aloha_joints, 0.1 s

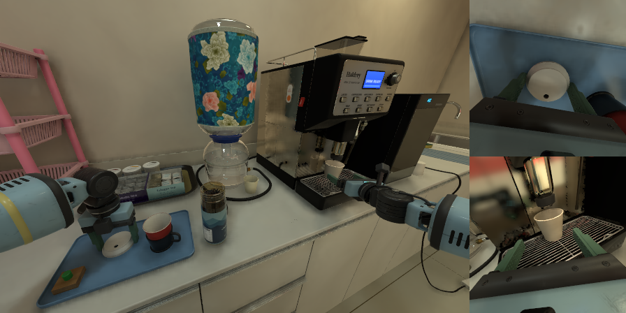R joints 75 87 -58 100 -6 -31 -83, 606 -607 121, 94 -31 -14, -31 -95 -1, 96. L joints 121 26 -96 64 95 -87 37, 638 207 17, 0 0 -100, -2 -100 0, 81. Torso joints 392. Base. Head -17 22. Camera 208 -27 433, 89 -27 -38, -30 -96 0
[2.116, 0.455, -1.676, 1.122, 1.651, -1.526, 0.646, 0.74, 1.309, 1.516, -1.009, 1.751, -0.100, -0.540, -1.449, 0.87, 0.392, 0.000, 0.000, 0.000, -0.300, 0.386]

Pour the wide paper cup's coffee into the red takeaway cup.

[2.116, 0.455, -1.676, 1.122, 1.651, -1.526, 0.647, 0.72, 1.309, 1.516, -1.009, 1.750, -0.100, -0.540, -1.449, 0.87, 0.392, 0.000, 0.000, 0.000, -0.300, 0.386]
